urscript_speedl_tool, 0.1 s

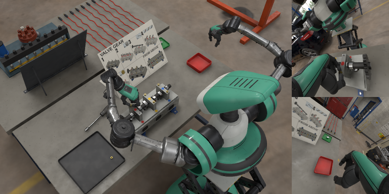R 363 1153 1266, 0 100 0, -43 1 90, 22, tips 15 21 124, 16 72 125, 6 44 74, -10 40 66, -21 39 60. L -98 1251 895, 0 100 -1, -97 0 23, 1, tips 17 -34 107, 19 -56 108, 7 -43 74, -9 -40 66, -21 -39 59. Base. Camera 1404, -1 80 61, 100 2 0

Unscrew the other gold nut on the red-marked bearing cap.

speedl(in_tool([0.000, 0.000, 0.000, 0.00, 0.00, 0.00]), a=5) # right
rq_move(196) # right
set_thumb([0.000, 0.000, 0.000]) # right
set_index([0.000, 0.000, 0.000]) # right
set_middle([0.000, 0.000, 0.000]) # right
set_ring([0.000, 0.000, 0.000]) # right
set_little([0.000, 0.000, 0.000]) # right
speedl(in_tool([-0.001, 0.005, 0.003, 0.00, 0.00, 0.00]), a=5) # left
rq_move(254) # left
set_thumb([-0.004, -0.035, -0.006]) # left
set_index([0.000, -0.027, -0.007]) # left
set_middle([0.000, 0.000, 0.000]) # left
set_ring([0.000, 0.000, 0.000]) # left
set_little([0.000, 0.000, 0.000]) # left
set_base([0.000, 0.000, 0.00])
